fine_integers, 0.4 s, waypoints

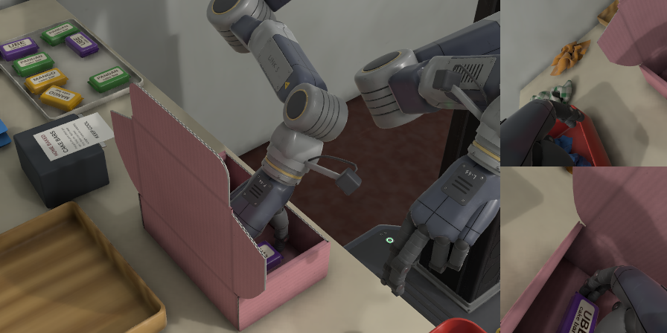R 536 48 21, 0 0 -100, 100 1 0, 74, tips 15 2 124, 24 91 125, 7 91 125, -10 40 66, -21 39 60. L 460 281 183, 0 0 -100, -100 0 0, 96, tips 15 12 123, 23 -106 124, 6 -106 125, -10 -40 66, -22 -39 60. Base. Camera 979 612 846, -45 -59 -67, -79 61 0
53616,4762,2051,22128,22263,13,7405,1498,227,12442,2361,9134,12529,659,9131,12531,-1002,4017,6590,-2149,3899,5977,46004,28070,18268,22206,-22208,-37,9600,1509,1229,12299,2321,-10556,12428,596,-10620,12530,-974,-4034,6641,-2154,-3876,6027,0,0,0

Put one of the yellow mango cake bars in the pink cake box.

53417,3637,8445,22131,22265,14,7447,1509,240,12441,2361,9035,12529,651,9114,12530,-1003,4017,6543,-2126,3900,5980,46003,28086,18264,22213,-22214,-23,9600,1504,1199,12308,2260,-10567,12423,551,-10621,12530,-975,-4039,6623,-2139,-3882,6058,33,-8,1
